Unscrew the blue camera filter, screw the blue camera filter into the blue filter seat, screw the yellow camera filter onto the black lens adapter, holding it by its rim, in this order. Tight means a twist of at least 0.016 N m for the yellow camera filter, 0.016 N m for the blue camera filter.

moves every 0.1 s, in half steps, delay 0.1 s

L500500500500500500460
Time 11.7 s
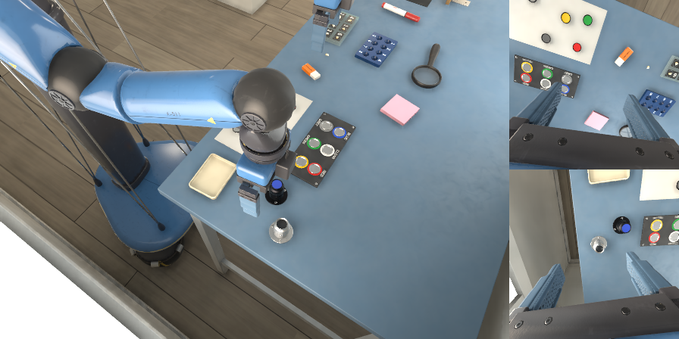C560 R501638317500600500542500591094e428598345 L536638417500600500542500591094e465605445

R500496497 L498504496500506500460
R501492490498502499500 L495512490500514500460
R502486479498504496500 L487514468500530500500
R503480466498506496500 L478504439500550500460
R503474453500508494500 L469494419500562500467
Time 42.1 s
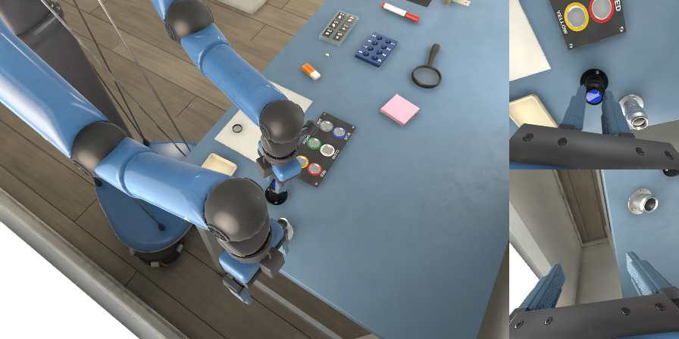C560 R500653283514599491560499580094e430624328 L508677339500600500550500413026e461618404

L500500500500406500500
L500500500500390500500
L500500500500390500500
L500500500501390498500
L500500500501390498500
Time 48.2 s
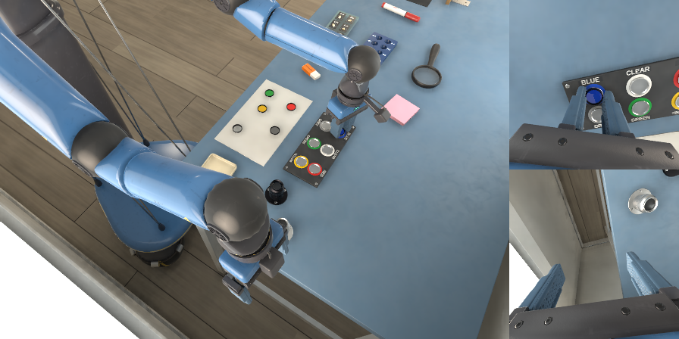C560 R500653283514599491560499580094e430624328 L551688385500600500412500453026e484614425

L500500500500610500500
L500500500500612500500
L500500500500612500500
L502500501500610500500
L502500501500608500500
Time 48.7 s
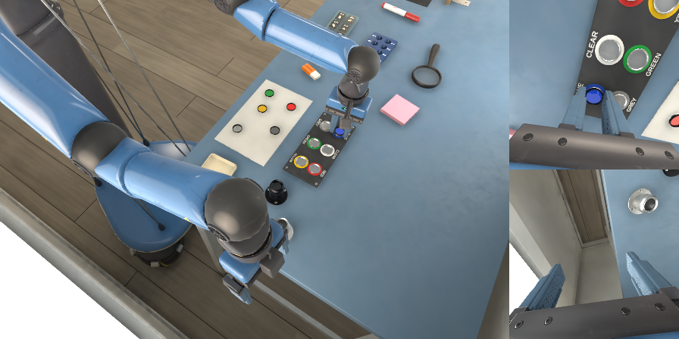C560 R500653283514599491560499580094e430624328 L551688385500600500416500554026e483614425

L502500501500608500500
L503500500500610500500
L503500500498610499500
L503500500498610499500
L503500500500610500500
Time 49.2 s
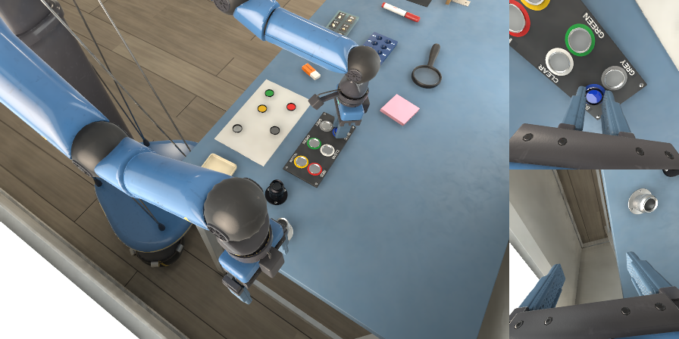C560 R500653283514599491560499580094e430624328 L551688385500600500504500600026e483614425

L501500498500610500500
L501500498498610499500
L501500498498610499500
L501500498500610500500
R500500500 L501500498500608500500
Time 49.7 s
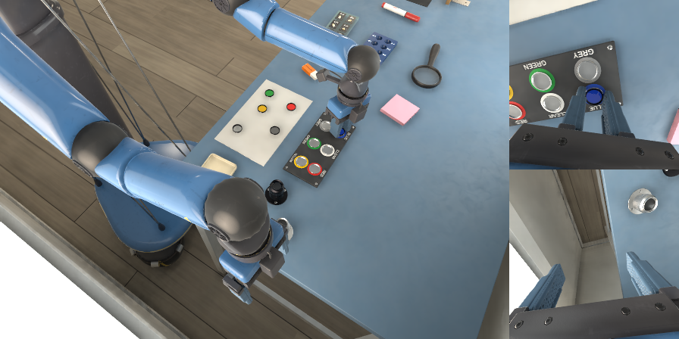C560 R500653283514599491560499580094e430624328 L551688385500600500589500546026e483614425

L501500498498610499500
L501500498498610499500
L501500498500610500500
L500500497500610500500
L498500499498610499500
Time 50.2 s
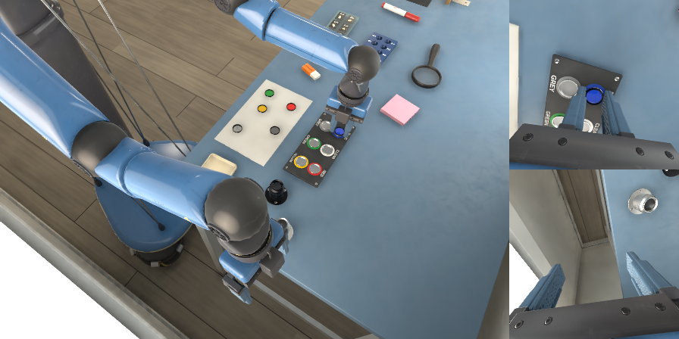C560 R500653283514599491560499580094e430624328 L551689385499600500584501446026e484613425

L498500499498610499500
L498500499500608500500
L498500499500608500500
L498500499500602500510
L500500500500564500506
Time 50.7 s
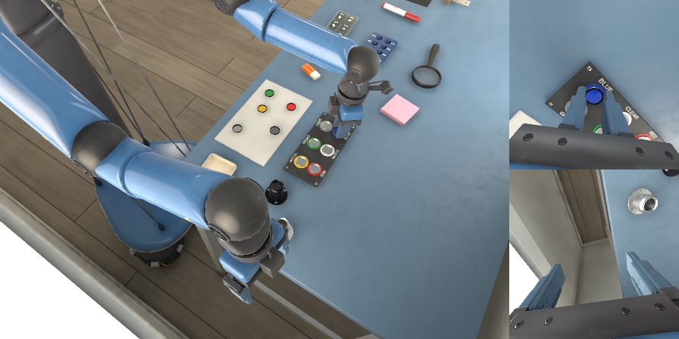C560 R500653283514599491560499580094e430624328 L551689385500600500496500400026e483614425

hold
hold
L500500500500500500500
L500498500
L499498502500492500500
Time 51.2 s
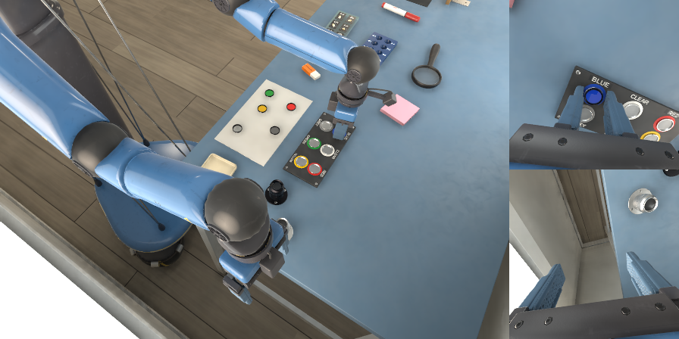C560 R500653283514599491560499580094e430624328 L551689385500600500468500405032e483614425

L499500502500454500500
L500500500500412500500
L500498500500394500500
L500500500500390500500
L500500500500390500500
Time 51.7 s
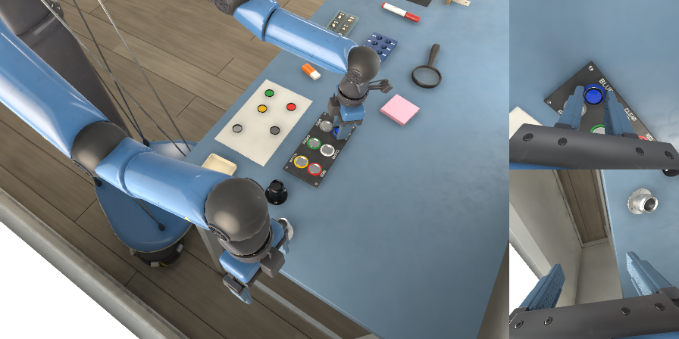C560 R500653283514599491560499580094e430624329 L551689385500600500523500403032e483614425

L500498500500390500500
L499498502500390500500
L499500502500390500500
L500500500500390500500
L500498500500390500500
